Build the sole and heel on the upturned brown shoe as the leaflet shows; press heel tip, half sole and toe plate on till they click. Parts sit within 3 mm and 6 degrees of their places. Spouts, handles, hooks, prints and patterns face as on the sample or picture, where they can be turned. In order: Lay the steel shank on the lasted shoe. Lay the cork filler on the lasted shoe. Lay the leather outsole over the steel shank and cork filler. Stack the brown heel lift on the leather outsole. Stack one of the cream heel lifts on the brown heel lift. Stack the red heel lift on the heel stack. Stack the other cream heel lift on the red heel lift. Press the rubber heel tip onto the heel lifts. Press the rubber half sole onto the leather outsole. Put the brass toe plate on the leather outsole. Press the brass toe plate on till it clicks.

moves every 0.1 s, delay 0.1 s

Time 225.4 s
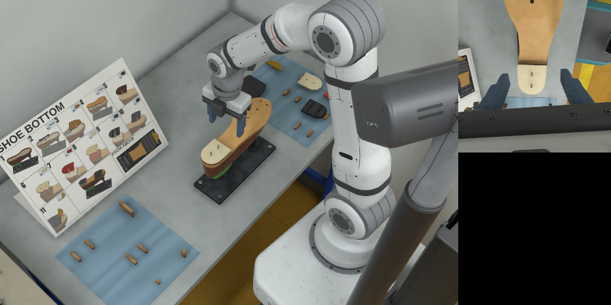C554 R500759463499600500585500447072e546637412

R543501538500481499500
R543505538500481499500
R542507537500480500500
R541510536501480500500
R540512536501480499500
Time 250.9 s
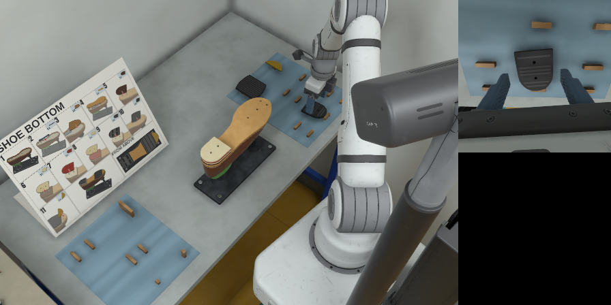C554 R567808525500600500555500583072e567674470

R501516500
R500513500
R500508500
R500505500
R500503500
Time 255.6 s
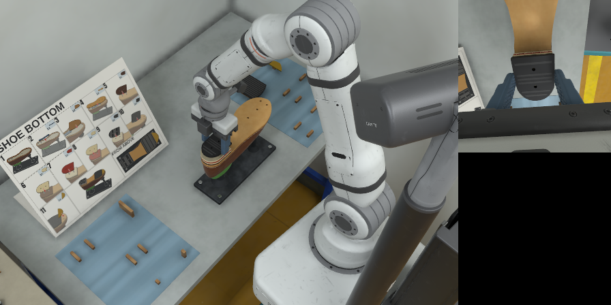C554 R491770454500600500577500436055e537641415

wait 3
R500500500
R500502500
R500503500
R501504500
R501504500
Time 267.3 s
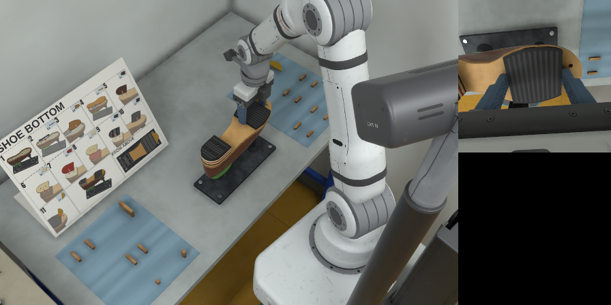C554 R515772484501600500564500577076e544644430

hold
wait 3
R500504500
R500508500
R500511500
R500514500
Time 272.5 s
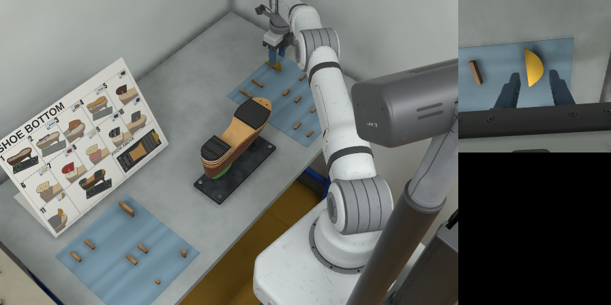C554 R539808574500600500564500577041e552718487

R500506501500500500497
R500512501500500500497
R500515500
R500512500
R500508500
R500506500
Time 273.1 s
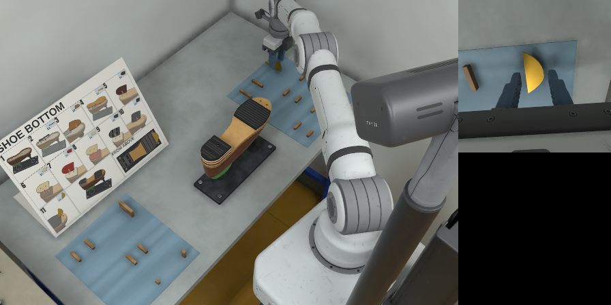C554 R539812574500600500564500577038e552722488

hold
hold
R500499500500500500481
hold
hold
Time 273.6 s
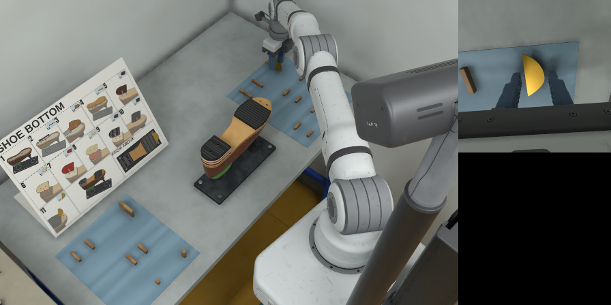C554 R539814574500600500564500577036e552723488

hold
hold
hold
R500494500500500500493
R500487499500500500504
R499478494
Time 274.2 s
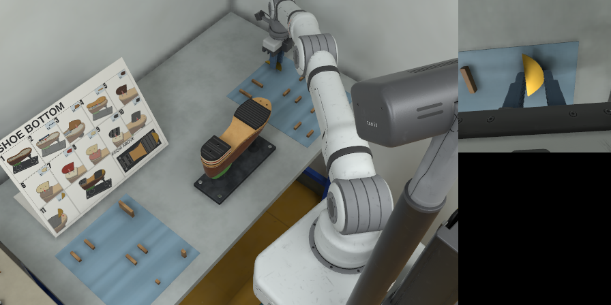C554 R539813574500600500564500577026e552723488

R497472485
R495466474
R493464463
R492465457
R491467455
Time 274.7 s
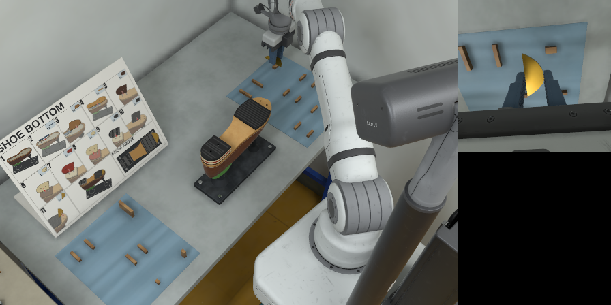C554 R537798563500600501564500577026e551700482

R491470454
R491471453
R491472452
R490472452
R490473452
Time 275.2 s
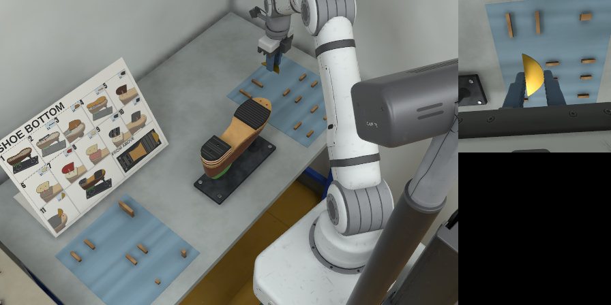C554 R533783539500600501564499577026e550672467

R490474451
R490476450
R490478450
R490480449
R490483450
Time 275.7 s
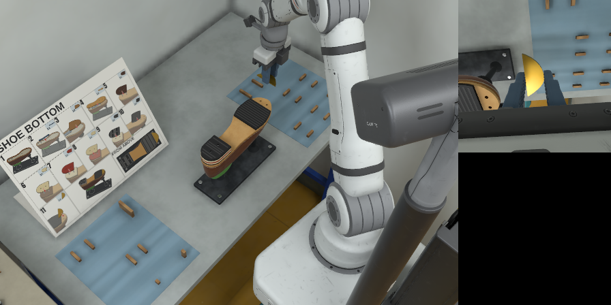C554 R528771514500600500564500577026e549654448

R491489454
R492497460
R495504474
R497508486
R499507496
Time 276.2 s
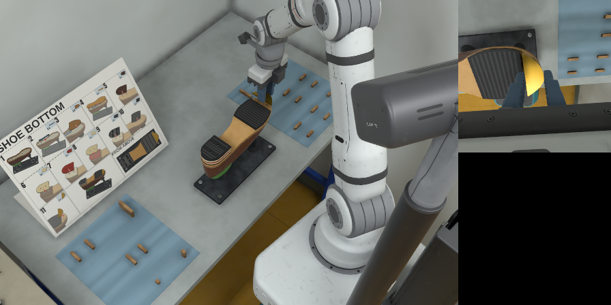C554 R524768495500600500564500577026e549645434

hold
hold
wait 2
R500501500
R500503500
R500504500
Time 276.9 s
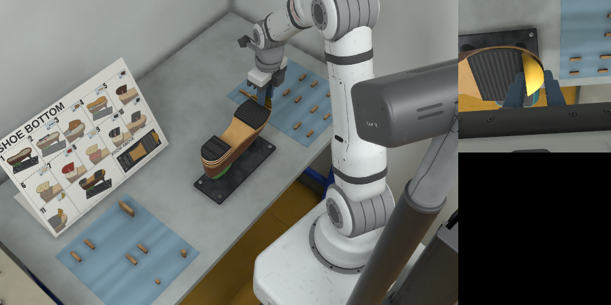C554 R524770494500600500564500577026e549645434

R500504500
R500504500
hold
hold
R500500500
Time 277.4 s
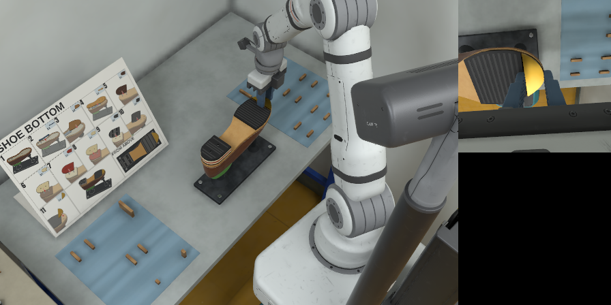C554 R524772494500600500564500577026e548646435

hold
hold
R500500500500500500510
R500500500500500500507
hold
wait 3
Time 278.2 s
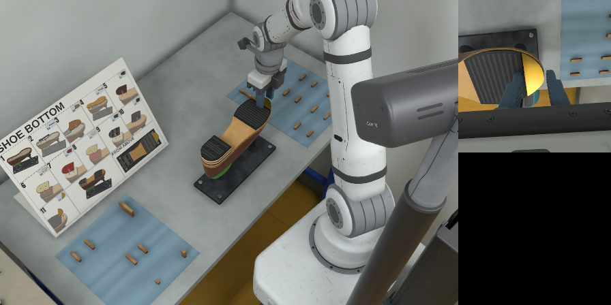C554 R524772494500600500564500577033e548646435

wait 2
R500498500
R500496500
R499495499
R498497499
R498499499
hold
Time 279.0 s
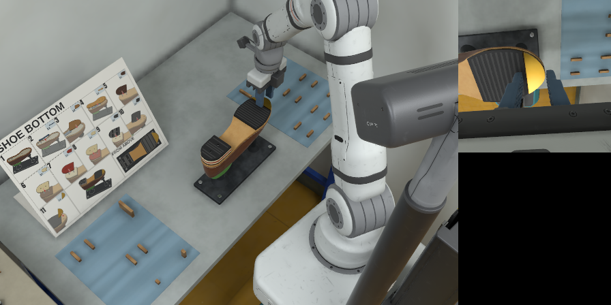C554 R524771494500600500564500577033e548645434

hold
R500499500500500500467
hold
R500500500
hold
hold
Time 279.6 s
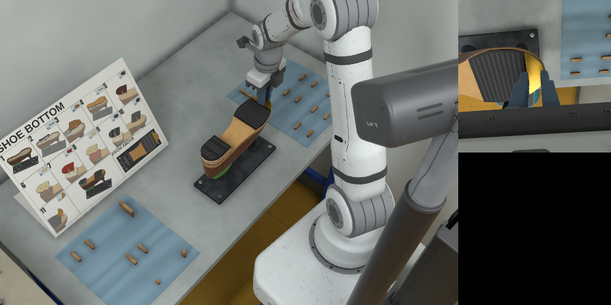C554 R524771494500600500564500577011e548645434

hold
hold
hold
R500501500
R500504500
R500506500
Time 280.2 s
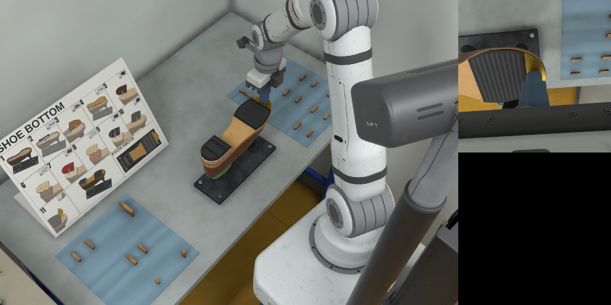C554 R524771494500600500564500577000e548645434

R500508500
R500509500
R500513499
R500514499
hold
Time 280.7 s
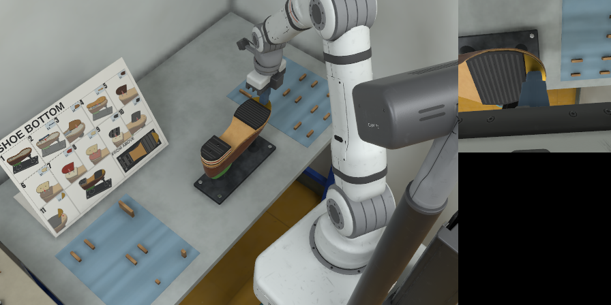C554 R524772494500600501564500577000e548646436

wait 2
R500508500
R500502500
R500494500
R500483500500500500540
R500467500501500500540
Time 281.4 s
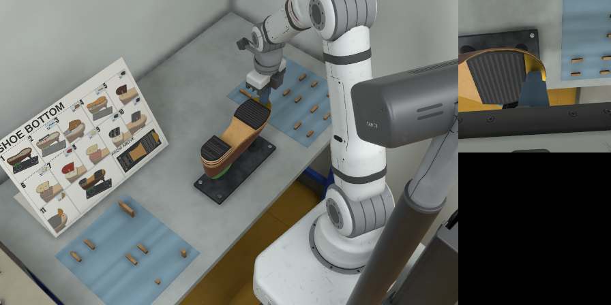C554 R524771494500600500564500577000e548646435

R500455499500500500540
R500451500500500500540
R501454500500500500540
R501464500500500500540
R500475500500500500540
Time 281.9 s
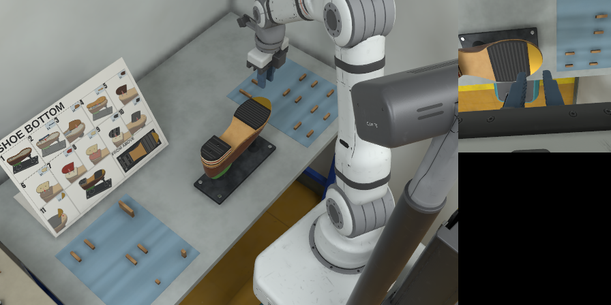C554 R524751494500600500564500577027e553640423

R500488500499500500534
hold
R500500500500500500500
hold
hold
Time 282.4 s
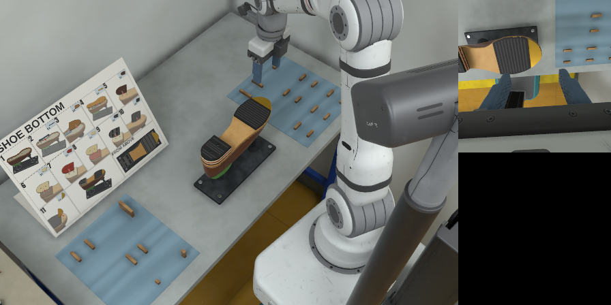C554 R524744494500600500564500577070e554638420

hold
hold
hold
hold
hold
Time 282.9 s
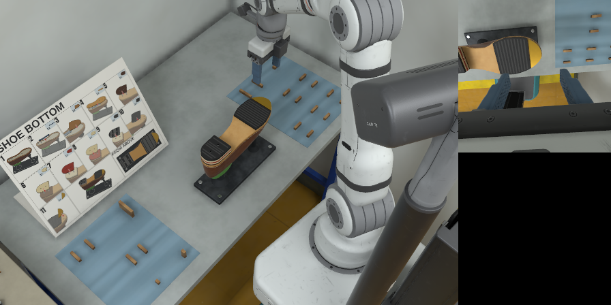C554 R524744494500600500564500577070e554638420

hold
hold
hold
hold
hold
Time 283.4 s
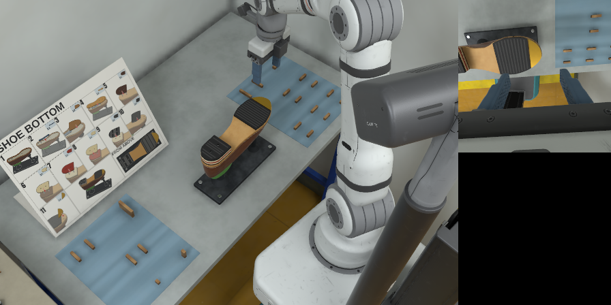C554 R524744494500600500564500577070e554638420

done
